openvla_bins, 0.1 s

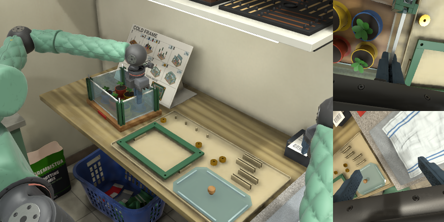R 381 141 898, 15 61 78, 39 68 -62, 110. L -119 -45 1549, 0 84 55, 62 43 -66, 3. Base. Camera 920, 0 -84 -55

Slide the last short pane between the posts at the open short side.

128 128 128 128 128 128 255 128 128 128 128 128 128 98 128 128 128
